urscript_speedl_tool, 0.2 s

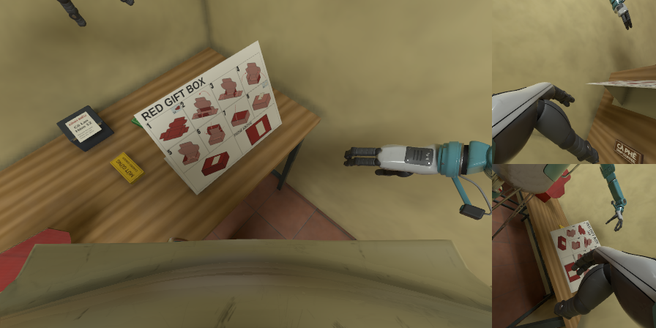R 289 439 223, -15 93 33, -94 -24 23, 70, tips 15 4 124, 21 89 126, 4 89 125. L -298 223 484, 12 93 34, -91 24 -33, 96, tips 15 10 123, 21 -103 125, 4 -104 126. Base. Head -1 62. Camera 634, 0 89 46, 100 0 0

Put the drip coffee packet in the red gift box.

speedl(in_tool([0.000, 0.000, 0.000, 0.00, 0.00, 0.00]), a=5) # right
rq_move(68) # right
set_thumb([0.000, 0.000, 0.000]) # right
set_index([0.000, 0.000, 0.000]) # right
set_middle([0.000, 0.000, 0.000]) # right
speedl(in_tool([0.000, 0.000, 0.000, 0.00, 0.00, 0.00]), a=5) # left
rq_move(0) # left
set_thumb([0.000, 0.000, 0.000]) # left
set_index([0.000, 0.000, 0.000]) # left
set_middle([0.000, 0.000, 0.000]) # left
set_base([0.196, -0.146, -0.48])
set_head([0.00, 0.00])
